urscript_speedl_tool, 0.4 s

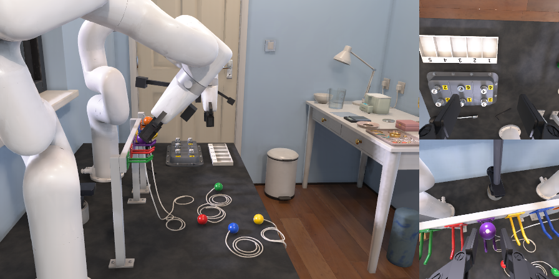R -143 247 879, -62 78 6, 9 0 100, 38. L 5 361 1442, 3 100 -2, 10 -2 -99, 89. Camera 547, 1 29 96, 100 -2 0

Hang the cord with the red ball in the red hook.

speedl(in_tool([-0.034, 0.027, -0.099, 0.00, 0.00, 0.00]), a=5) # right
rq_move(94) # right
speedl(in_tool([0.000, 0.000, 0.000, 0.00, 0.00, 0.00]), a=5) # left
rq_move(0) # left
